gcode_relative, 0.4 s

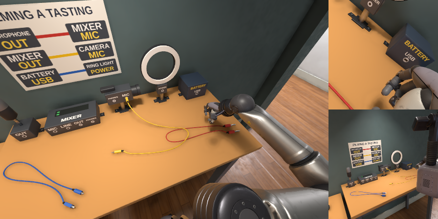R 313 -462 68, 7 12 -99, 88 -47 0, 12, tips 15 22 91, 15 57 91, 6 36 62, -9 34 55. Base. Head -38 46. Camera 113 -53 550, 55 -43 -72, -62 -78 0

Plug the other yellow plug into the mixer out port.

G91 G1 X-0.5 Y-0.9 Z-0.3 A0.0 B0.0 C0.0 S12.5
M100 (base) 3.3 10.4 0.0
